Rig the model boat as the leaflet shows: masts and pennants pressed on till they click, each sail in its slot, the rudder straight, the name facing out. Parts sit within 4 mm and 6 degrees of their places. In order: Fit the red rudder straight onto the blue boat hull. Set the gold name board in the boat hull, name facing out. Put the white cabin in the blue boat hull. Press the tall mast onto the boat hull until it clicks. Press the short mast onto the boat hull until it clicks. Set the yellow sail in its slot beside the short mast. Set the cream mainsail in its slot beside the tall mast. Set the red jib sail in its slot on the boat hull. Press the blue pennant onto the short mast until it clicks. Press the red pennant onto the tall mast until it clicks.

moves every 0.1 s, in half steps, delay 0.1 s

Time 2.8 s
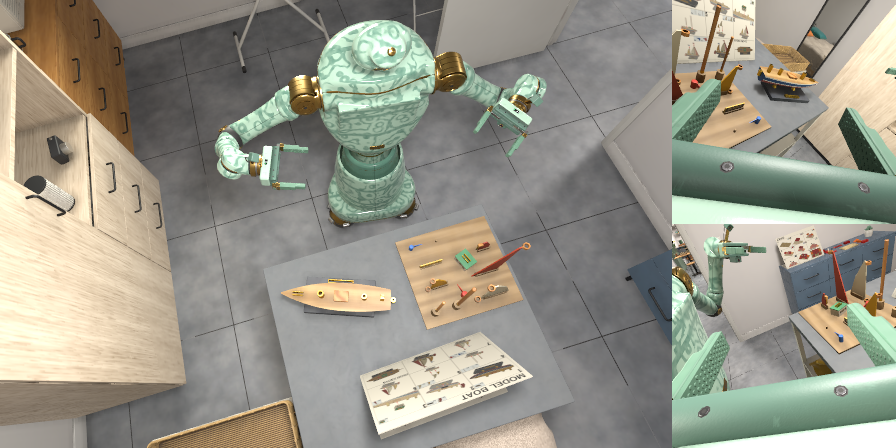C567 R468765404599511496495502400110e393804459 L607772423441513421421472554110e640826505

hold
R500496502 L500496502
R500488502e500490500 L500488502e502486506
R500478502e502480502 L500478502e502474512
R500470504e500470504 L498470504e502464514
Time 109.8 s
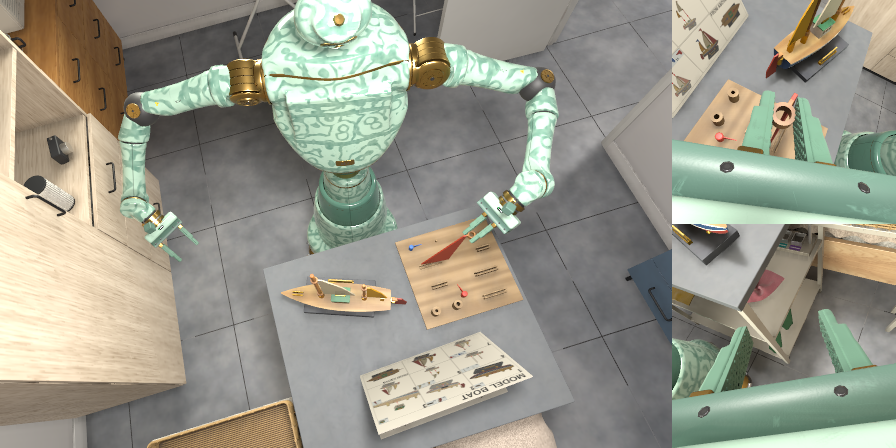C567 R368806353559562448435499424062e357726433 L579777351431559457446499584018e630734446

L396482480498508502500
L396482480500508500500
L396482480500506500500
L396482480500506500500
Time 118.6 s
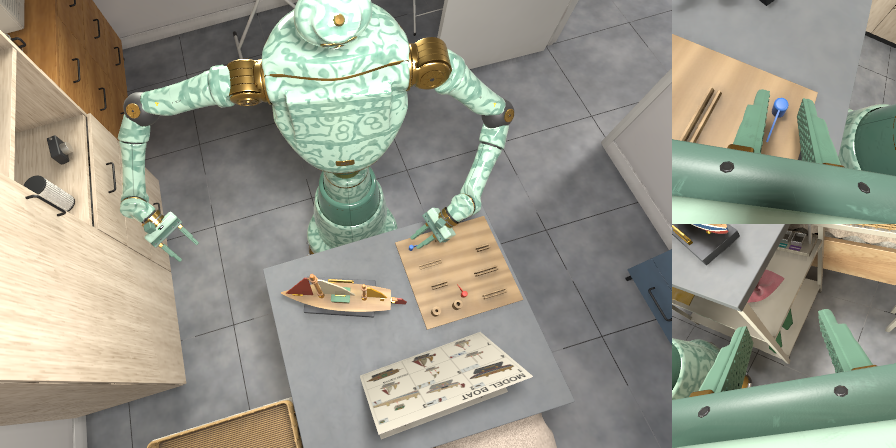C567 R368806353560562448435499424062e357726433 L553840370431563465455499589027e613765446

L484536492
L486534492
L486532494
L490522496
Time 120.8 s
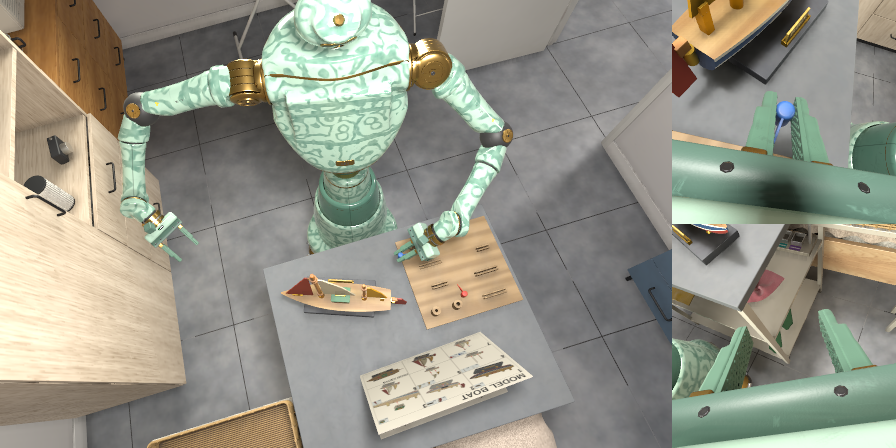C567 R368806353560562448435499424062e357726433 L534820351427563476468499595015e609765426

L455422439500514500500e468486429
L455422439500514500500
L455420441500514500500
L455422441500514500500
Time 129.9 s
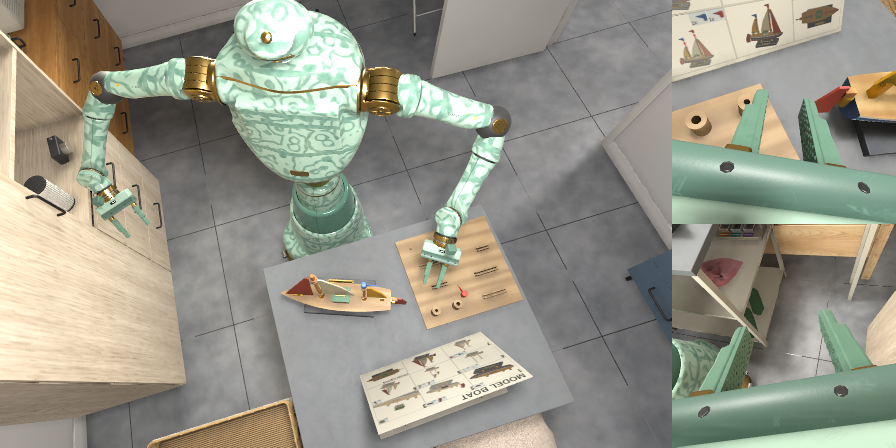C567 R322806373548562437421499439062e328726453 L562818328477555420404501528030e598738419

L556542505498464500500
L558542507498464500500
L558542507498462500500
L556540507498462500500
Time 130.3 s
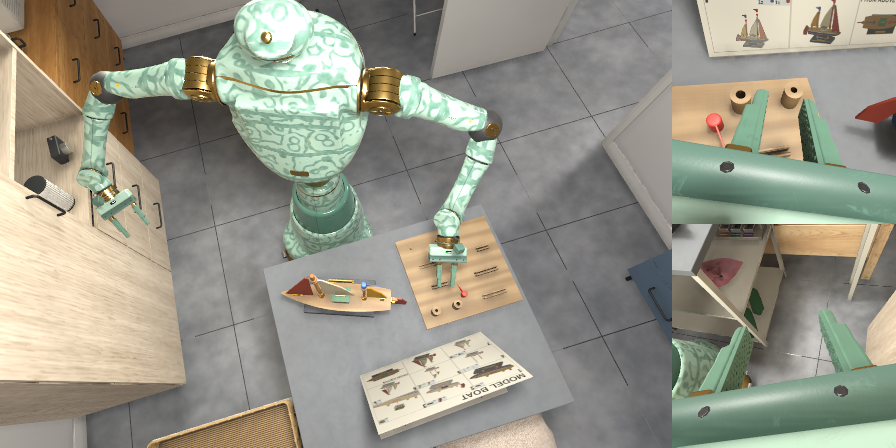C567 R322806373548562437421499439062e328726453 L575828329499554416400501502030e595747423

L554540507498464500500
L550536507498468500500
L540528505500474500500
L526520503500482500500
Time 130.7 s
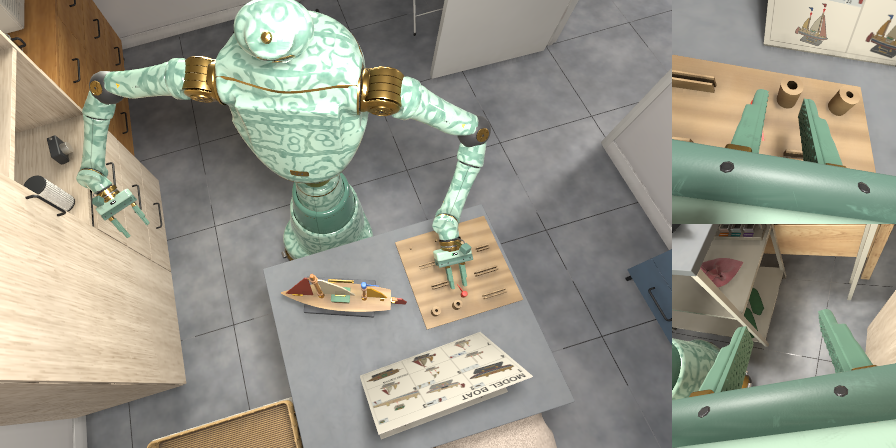C567 R322806373547562437421499439062e328726453 L587836331522552418403501475030e590756425

L514510502500490500500
hold
hold
hold
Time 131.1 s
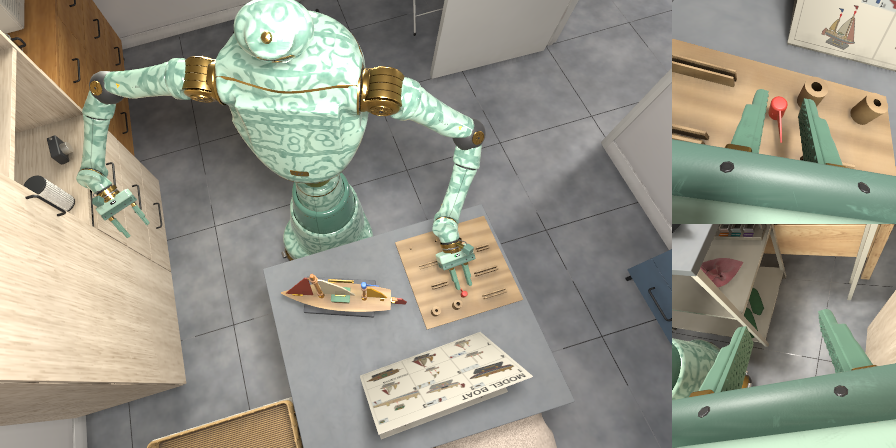C567 R322806373548562437421499439062e328726453 L591839331529552420406501467030e588759425

hold
L504514490500498500500
L510528482500494500500
L510534482
L508534482500498502500
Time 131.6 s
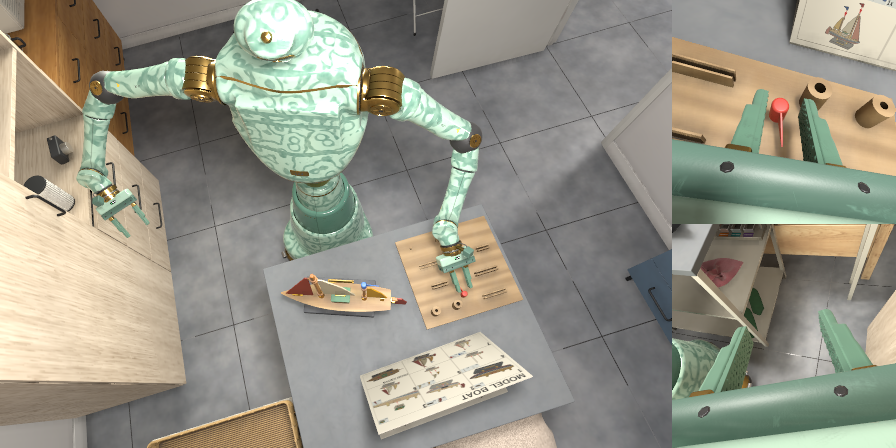C567 R322806373547562437421499439062e328726453 L592842329530552420406501465030e585762423

L508532482
L508528486
L504518492
hold
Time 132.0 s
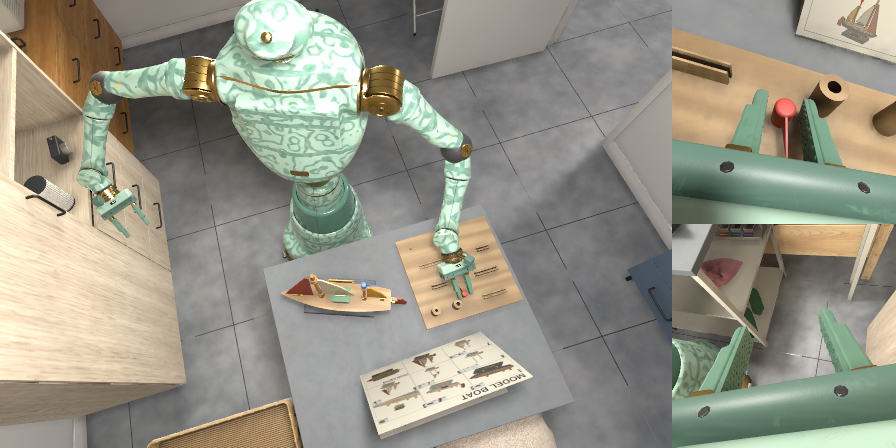C567 R322806373547562437421499439062e328726453 L594849325531552421407500464030e579768419

hold
L500498502500500498470
hold
L500500500
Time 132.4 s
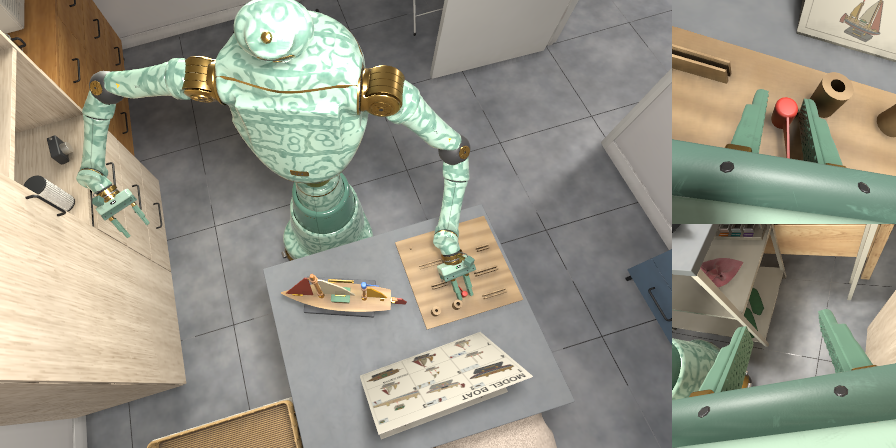C567 R322806373548562437421499439062e328726453 L594850325531552421407500464019e578769418

hold
hold
hold
L500480500
L500460502
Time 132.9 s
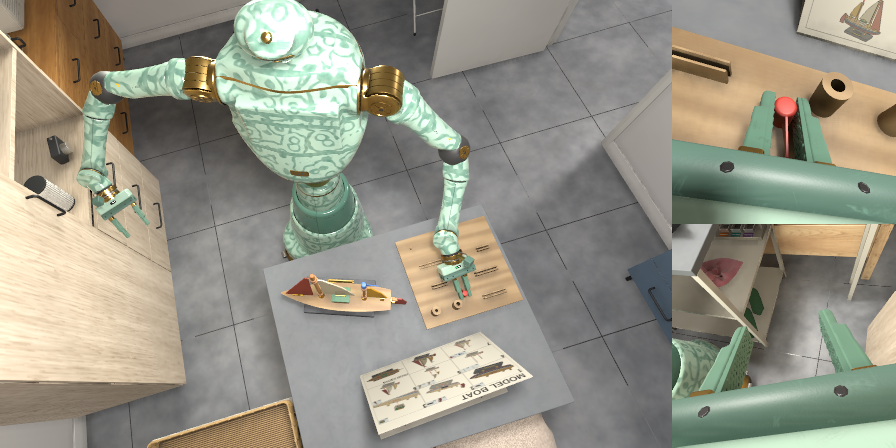C567 R322806373548562437421499439062e328726453 L594850325531552421407501464018e578769418

L498454516
L495456532
L485456542500506500500
L473456541498512500500
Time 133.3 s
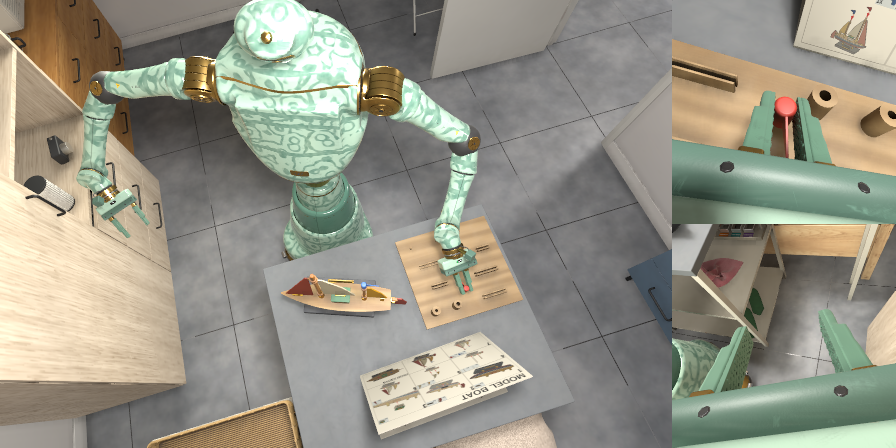C567 R322806373548562437421499439062e328726453 L593841329531553421407501464018e586761423

L457456523498520500500
L444456503500530500500
L436456493500534500500
L432454492500536502500
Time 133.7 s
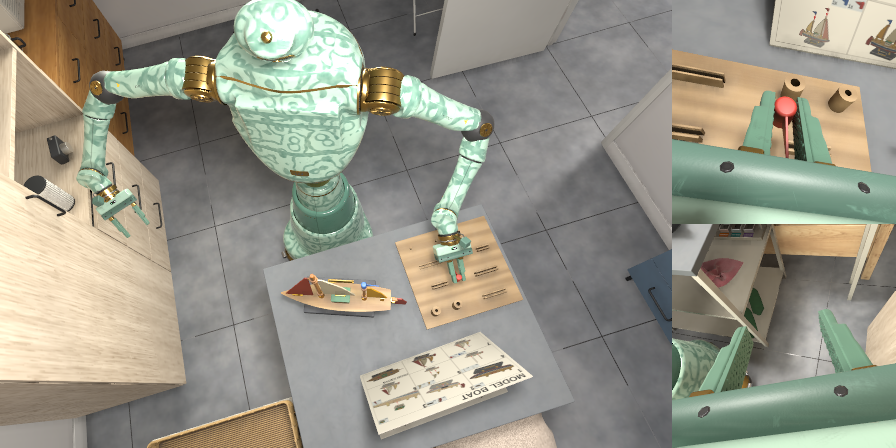C567 R322806373548562437421499439062e328726453 L584831334519553417402501478018e593751427

L430452492500538502500
L430452494498540500500
L430454494498538500500
L430454494500538500500
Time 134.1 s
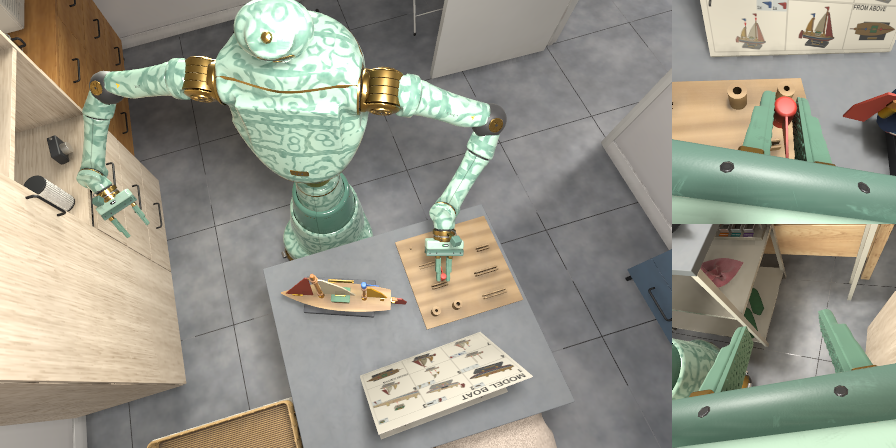C567 R322806373548562437421499439062e328726453 L569821333495552415400500505018e597741423

L430452494500538500500
L430452496500538502500
L430452496500538502500
L430452496500540500500
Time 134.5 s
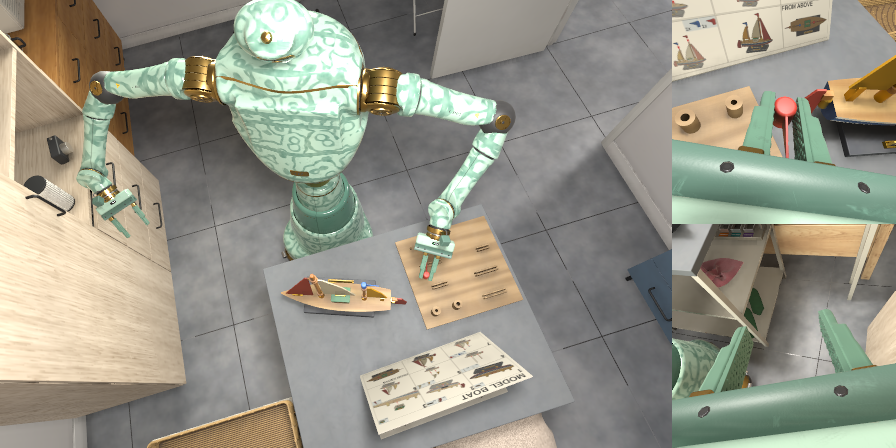C567 R322806373548562437421499439062e328726453 L554811331472553420405500532018e599732419

L430452498500540500500
L430450498500538500500
L430450498500538500500
L430452498500538502500
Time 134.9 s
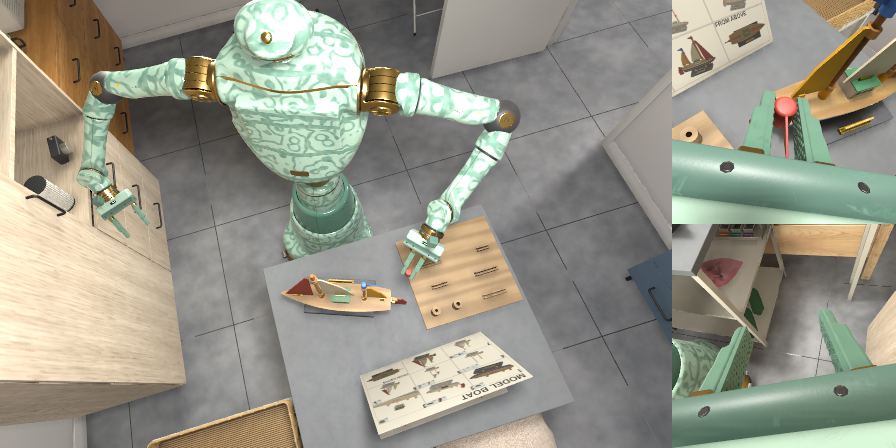C567 R322806373547562437421499439062e328726453 L539800331451553431418499558018e600727415

L432452498500538502500
L432452500500538500500
L432452500500538500500
L434452500500538500500
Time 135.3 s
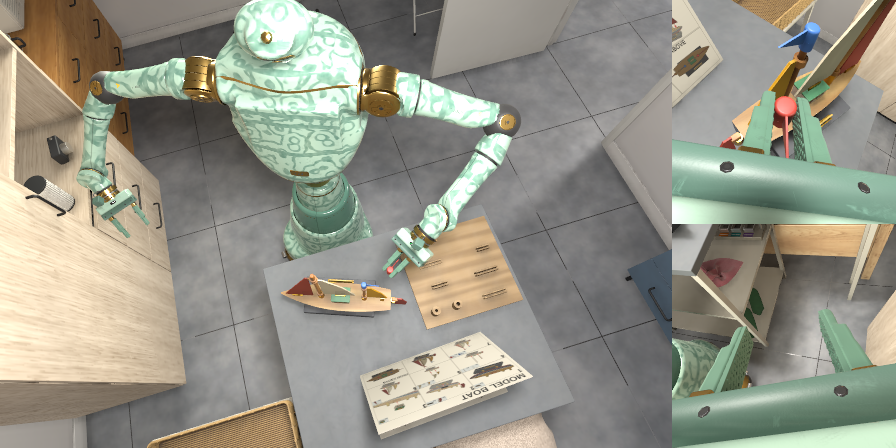C567 R322806373547562437421499439062e328726453 L524790331433552448438499578018e599727411

L434452500498538500500
L434454500500536502500
L436456495500536502500
L438458493500538500500
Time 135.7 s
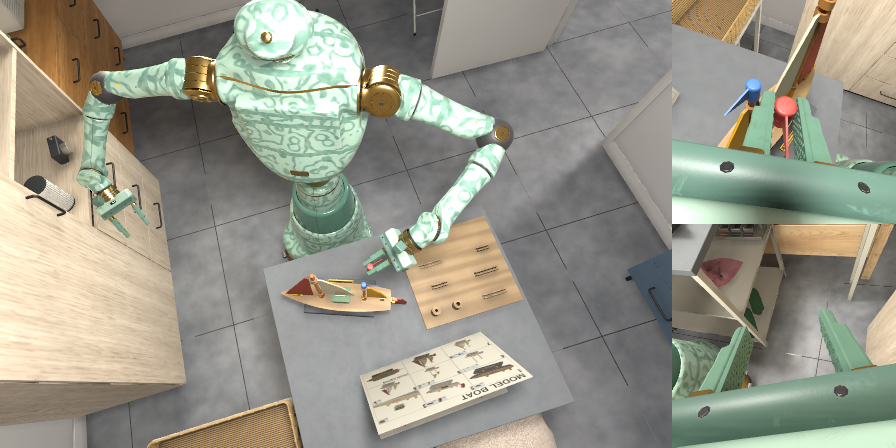C567 R322806373547562437421499439062e328726453 L509780331421552468462499593018e595735405

L440460489500538500500
L440462485500536500500
L442466483500536500500
L444468481500536500500
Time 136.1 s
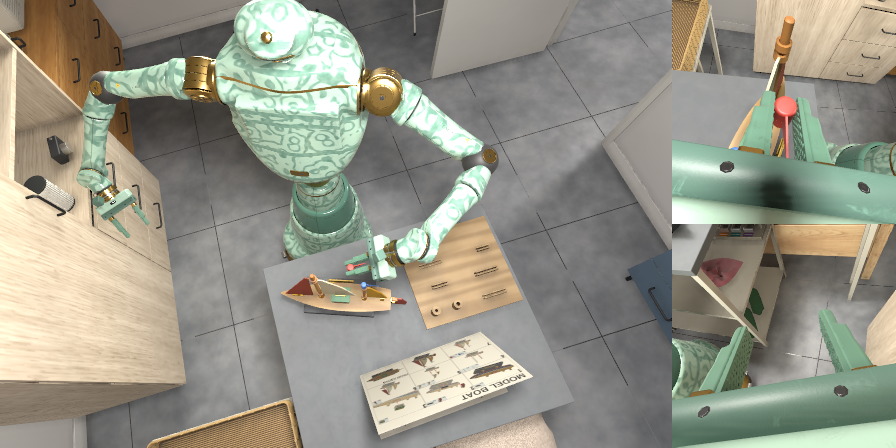C567 R322806373547562437421499439062e328726453 L496771328415551492490499599018e586743391

L446470479500534500500
L447472477500532500500
L460478481500526500500
L474484489500518500500
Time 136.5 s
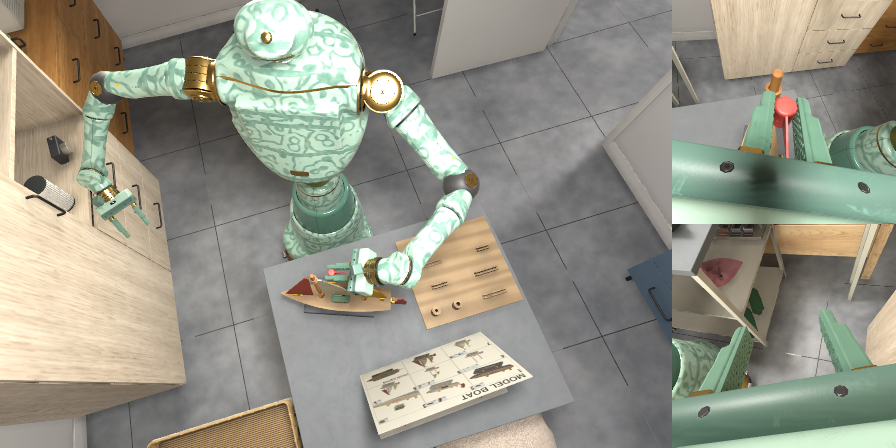C567 R322806373547562437421499439062e328726453 L484765323415551515517499599018e572744374

L488492494
L496498498498502500500
hold
hold
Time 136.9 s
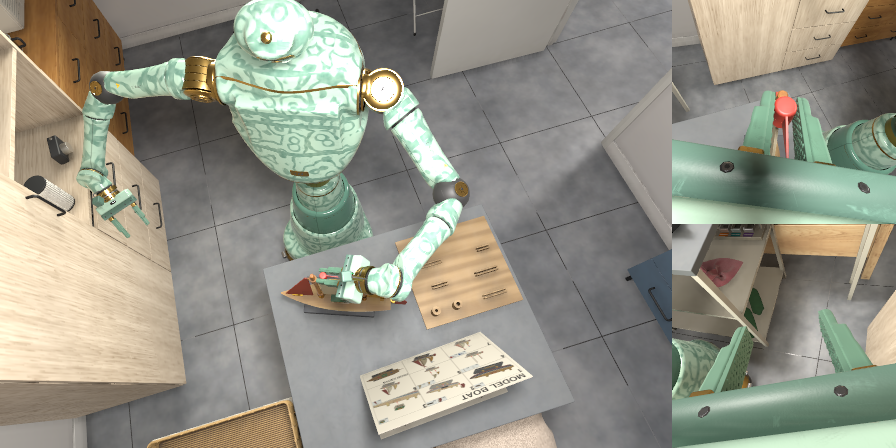C567 R322806373547562437421499439062e328726453 L480763322417551522525499597018e566742369

L488502504
L474506509
L466506509
L466506509
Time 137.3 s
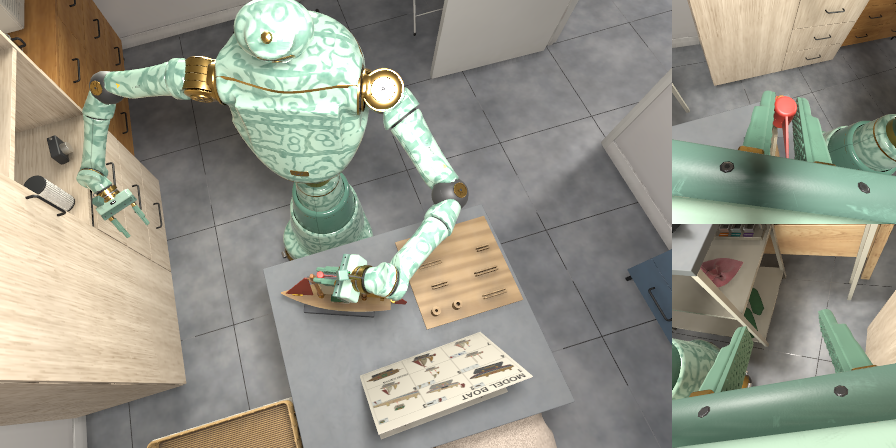C567 R322806373547562437421499439062e328726453 L477763323417551522525499597018e565743369

L476508507
L486510506
L494510502
L498510500
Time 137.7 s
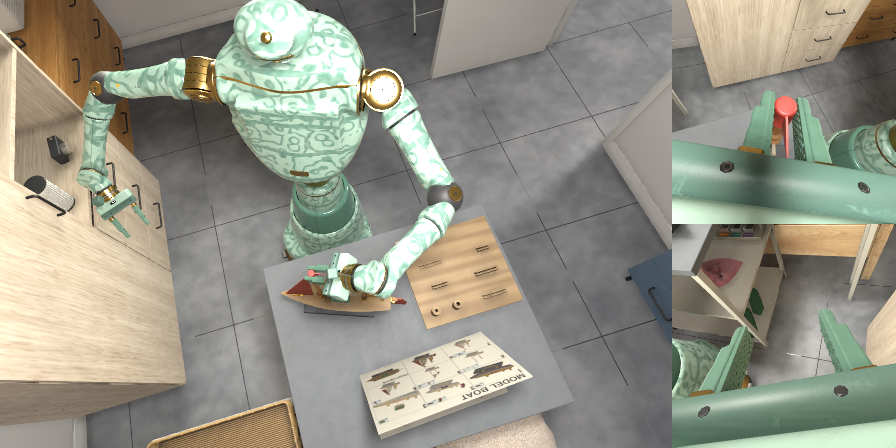C567 R321806373548562437421499439062e328726453 L472765324417551522525499597018e563745368

L500510500
L500508500
hold
hold
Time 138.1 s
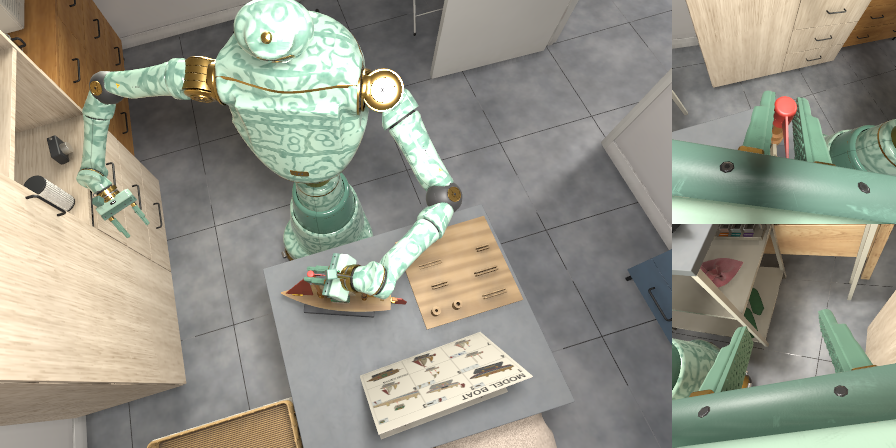C567 R322806373548562437421499439062e328726453 L471767324417551522525499597018e562746368

L500500502
hold
L502502500
L500508500
L500512500
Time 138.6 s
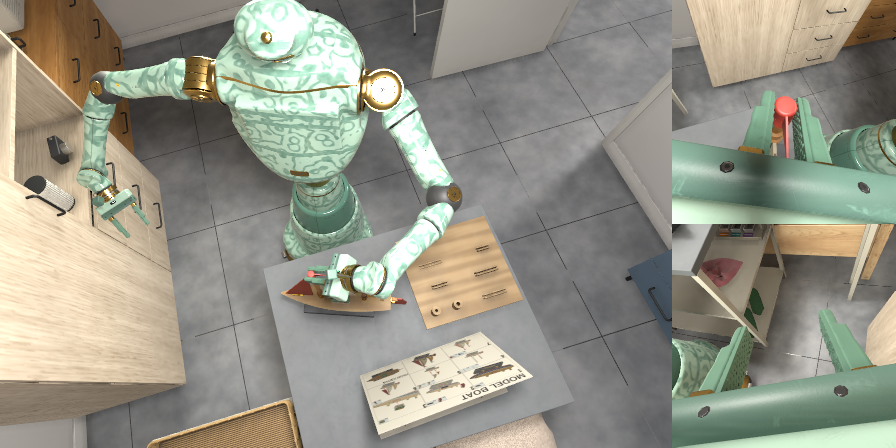C567 R322806373548562437421499439062e328726453 L472768324417551522525499597018e562746368

L500516500
L500518500
L500520500
hold
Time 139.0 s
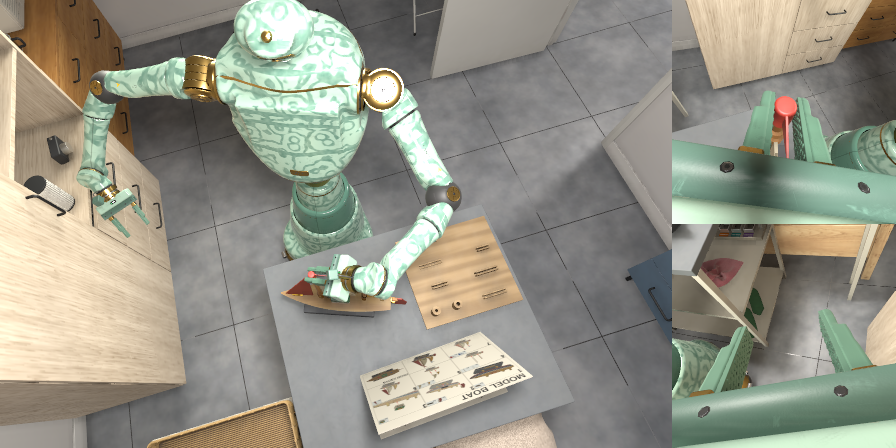C567 R322806374548562437421499439062e328726453 L471769324416550522525500597018e562746369

hold
L500508500
L500498500
L500496500
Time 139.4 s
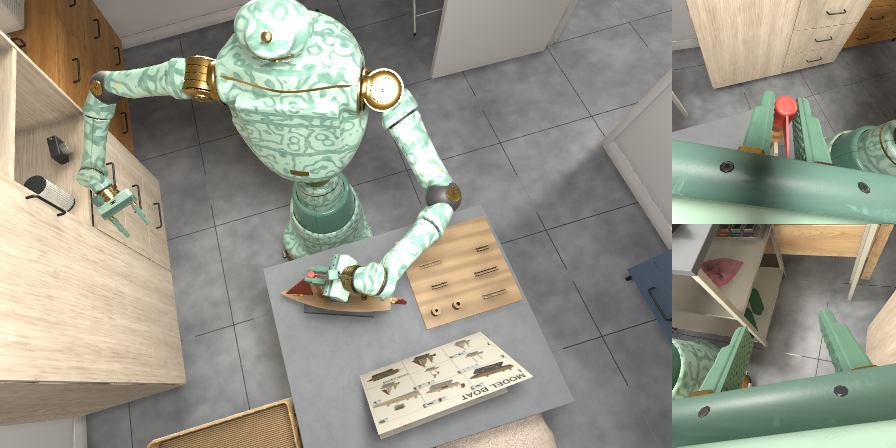C567 R322806373548562437421499439062e328726453 L471769324416550522525500597018e562747369

hold
hold
L500496500500500500515
hold
hold
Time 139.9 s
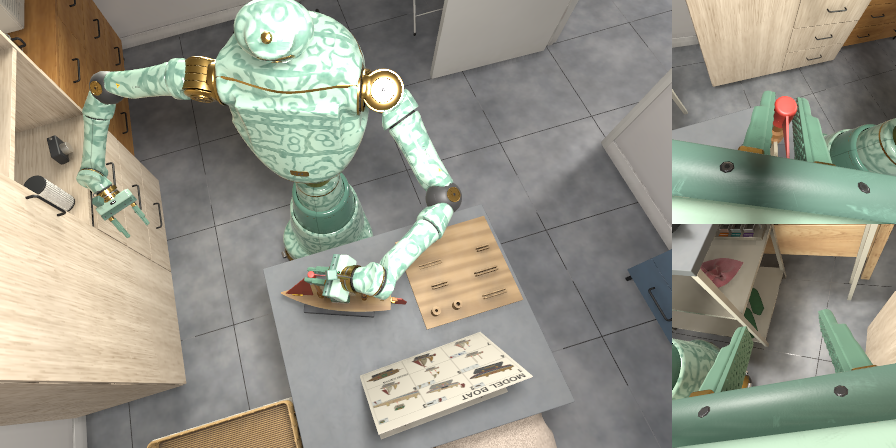C567 R322806373548562437421499439062e328726453 L471769324417551522525499597019e562746368

hold
L502498500
L512486498
L522470495
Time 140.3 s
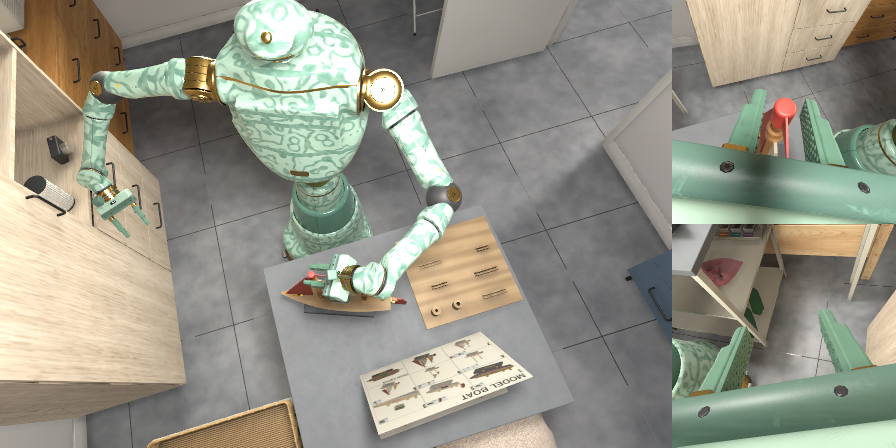C567 R321806373548562437421499439062e328726453 L472768324417551522525499597033e562746368

L534458495
L544450499
L554448503
L560452509
